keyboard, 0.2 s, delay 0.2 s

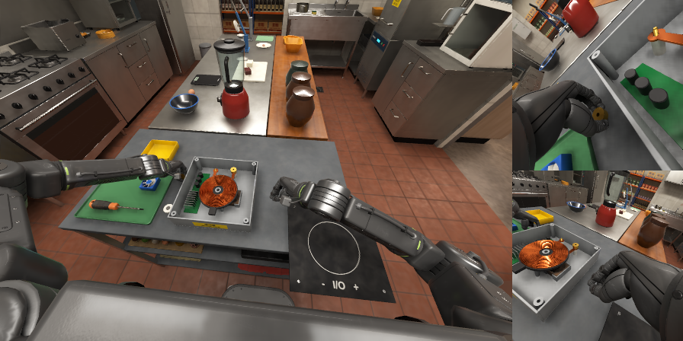R 58 470 265, -44 90 -2, -6 -1 100, 0, tips 13 36 102, 20 42 105, 4 41 105, -8 35 51, -18 34 46. L -323 601 440, 0 100 -1, -10 -1 -100, 17, tips 13 -25 104, 20 -53 105, 5 -55 105, -9 -36 47, -18 -35 43. Base. Head 6 51. Camera 622, 0 78 62, 100 0 0

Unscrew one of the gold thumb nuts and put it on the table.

L> f1 x15
